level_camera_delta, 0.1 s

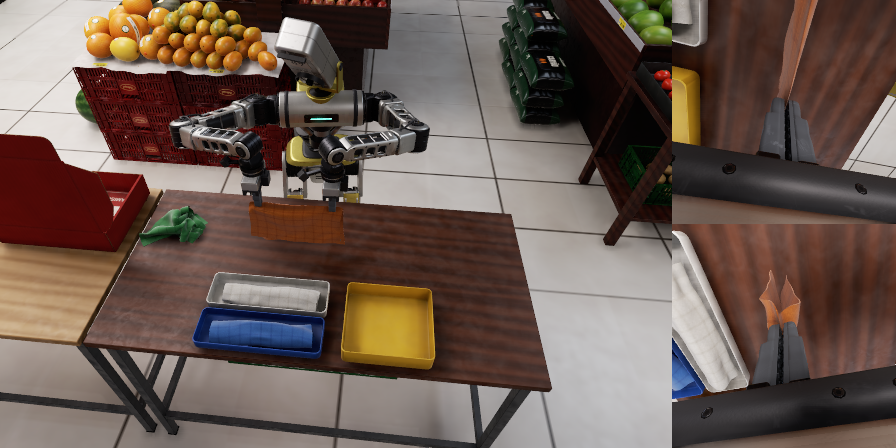R -236 943 1001, 0 100 1, 9 -1 100, 2. L -10 945 981, -1 100 1, 9 -1 100, 2. Base. Camera 1159, 0 72 69, 100 0 0

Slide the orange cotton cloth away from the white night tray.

R527502483500500500499 L528500483500500499499 B500500500
